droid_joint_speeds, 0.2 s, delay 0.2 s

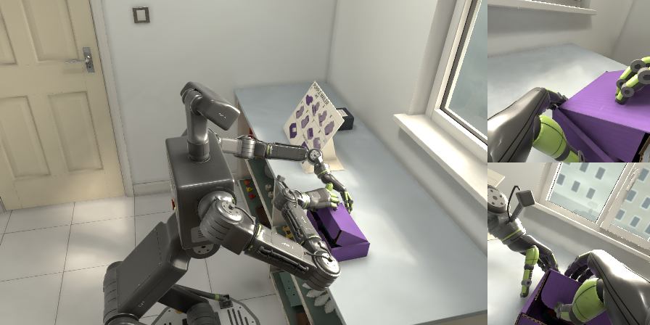R joints 61 24 -85 121 -3 -85 96, 479 25 882, 46 27 -85, 88 -3 47, 46, tips 16 16 124, 21 75 125, 4 78 125, -12 80 122, -28 75 109. L joints 53 32 -55 72 99 -54 0, 550 70 812, -34 -59 -73, -86 50 0, 96, tips 15 11 123, 21 -105 124, 4 -106 125, -13 -106 122, -28 -104 102. Torso joints 354. Base. Camera -136 -1072 1905, 22 79 -56, 97 -26 1

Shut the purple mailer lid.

[-0.05, -0.01, -0.04, -0.02, -0.07, 0.01, 0.03, 0.69, 0.000, 0.000, 0.000, 0.000, 0.000, 0.000, 0.000, 0.000, 0.000, 0.000, 0.000, 0.000, 0.000, 0.000, 0.000, 0.00, 0.00, 0.00, 0.00, 0.00, 0.00, 0.00, 0.00, 0.000, 0.000, 0.000, 0.000, 0.000, 0.000, 0.000, 0.000, 0.000, 0.000, 0.000, 0.000, 0.000, 0.000, 0.000, 0.000, 0.000, 0.000, 0.00]
